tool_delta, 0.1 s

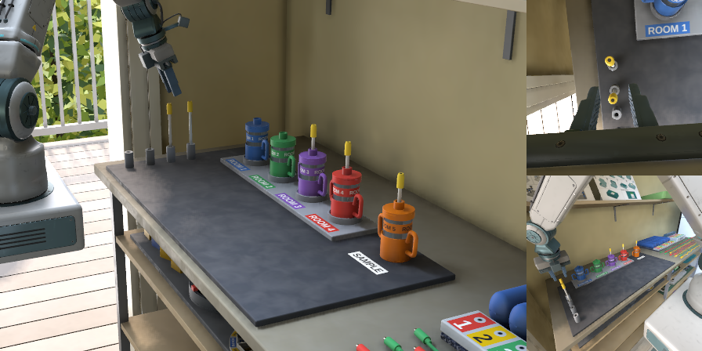R -222 455 1982, 32 94 15, 44 0 -90, 33. Base. Camera 656, 0 33 95, 100 0 0

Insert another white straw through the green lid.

R498496500500500500500 B500500500
